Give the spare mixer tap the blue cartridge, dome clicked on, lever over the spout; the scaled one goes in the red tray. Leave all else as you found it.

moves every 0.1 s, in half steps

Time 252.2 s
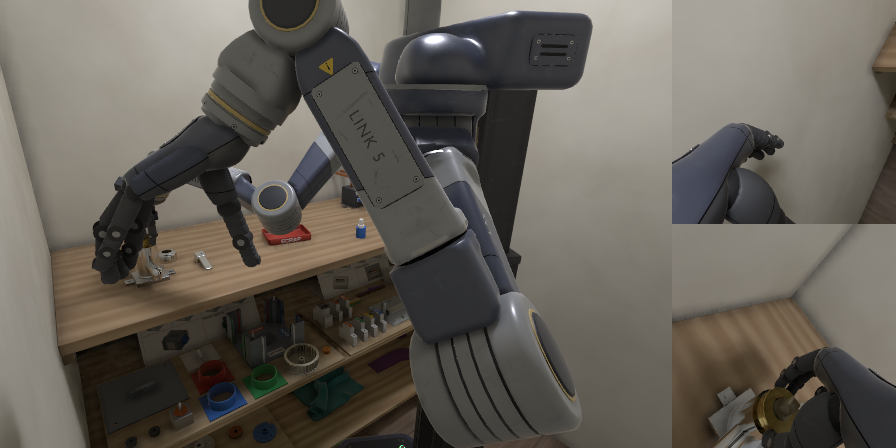C519 R379591479500600500412500548044t515516625i524575626m507575626r490540566l478539559e473558440 L467539335500600500599500512096t515512623i521394624m504394625r487393622l472396602e531548308

Rt504535489i498482495m499482493r500500497l501500497
R501498502500496500500t505546481i497475493m499476490l501500497
R501498502500470500500r500500497l501500497
R501498502500444500500t505547480i497474492m499474490r500500497l501501497
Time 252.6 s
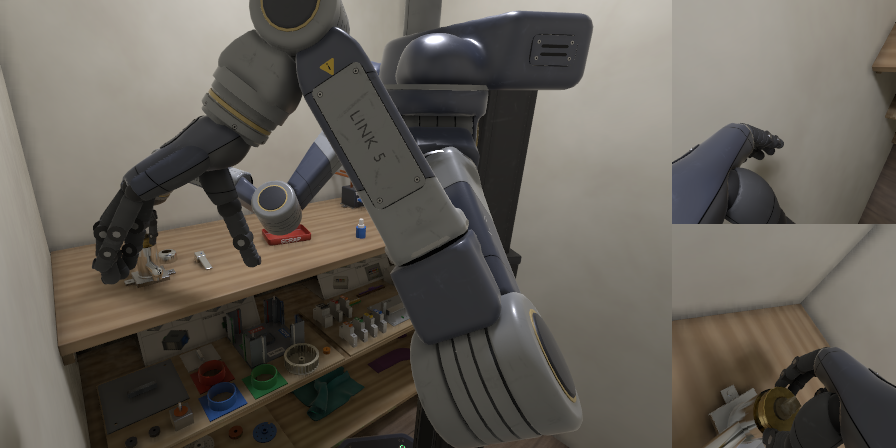C519 R379592479500600500406500534040t515519624i524574625m506574625r490540562l479539556e473558441 L467539335500600500599500512096t515512623i521394624m504394625r487393622l472396602e531548308

R502498504500428500500t505545481e481500524
R502498504500420500500t504541484i498476493m500477492r500500497l500500498
R502498504498418501500t502535488i498480495m501480493r500501497l500500498
R501498502498418501500t500529491i498484496m501484495l500500498
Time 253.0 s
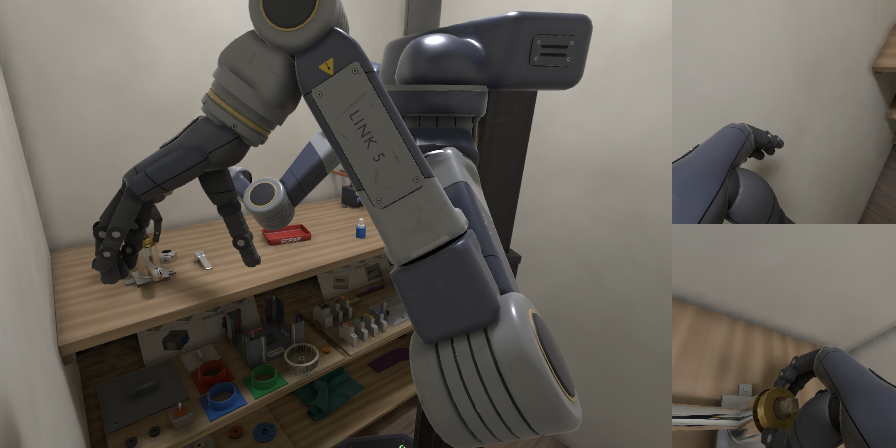C519 R379591479500600500403500476040t516519624i525573625m506573625r490540558l479540553e468558448 L467539335500600500599500512096t515512623i521394624m504394625r487393622l472396602e531548308

R501498502500422500500t499523494i497488497m500487496r500501498l500501498e458478552
R504498503500432500500t499519496i497490498m500489497r500501498
R504498503498460501500t499518497i498491499m500490498l500501499
R502498504498486501500t499522495i498489498m500488497r500501499l500501499
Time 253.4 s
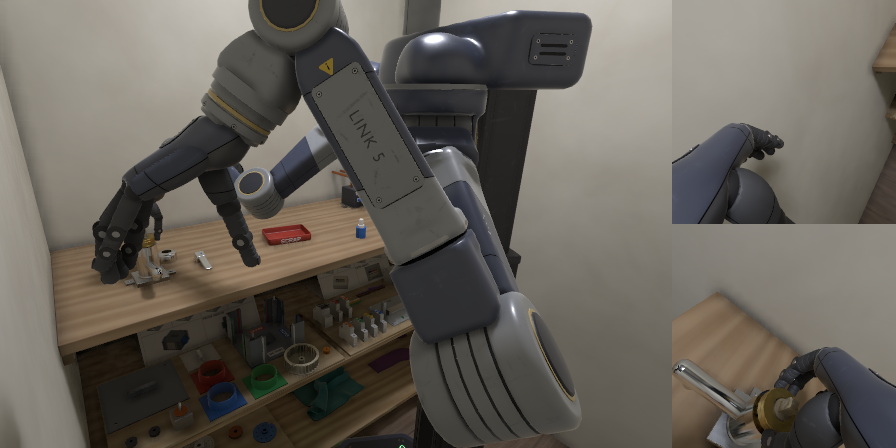C519 R379591479500600500420500440041t516517624i524573626m506573626r490542556l478541551e461555457 L466539335500600500599500512096t515512623i521394624m504394625r487393622l472396602e531548308

Rt500531491i498484496m500484495r499502499
Rt500526494i498487497m500487496
Rt500530492i498485496m500485495
Rt501535490i497483496m500482494
R497498499t500518496i498491498m500491497
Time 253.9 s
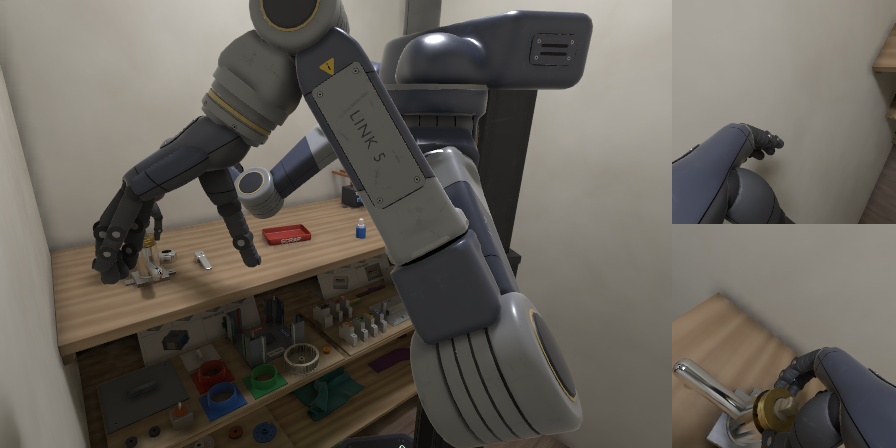C519 R379591479500600500420500439040t515518624i524572625m506572626r490543556l478541551e461555457 L467539335500600500599500512096t515512623i521394624m504394625r487393622l472396602e531548308

R486496491t500499500i500501500m500500501
R467496493500502500500t500499500i500502500m500502500
R443496504500504500500t500500499i500505500m500505500
R435498497500504500500t499505500i500505500m500506500
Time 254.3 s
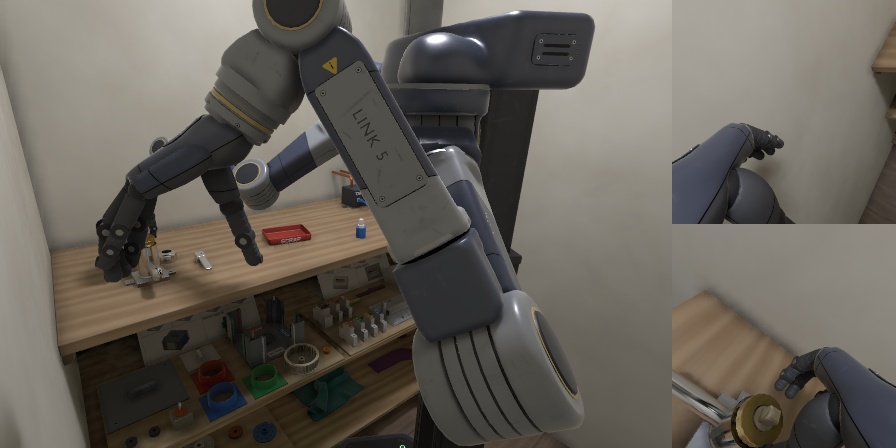C519 R371591480501600500419501441056t514504624i524575625m506575626r490543556l478541551e457551461 L467539335500600500599500512096t515512623i521394624m504394625r487393622l472396602e531548308

R442498468498504501500t500506500i500509500m500509500r500499502l500499501
R472498445498506501500t503500501i500512500m500512500r500500504l501497503
R512496439501506502500t503496500r500499504l501498505e519512451
R545496453501506502500t506495501r501497504e534528441
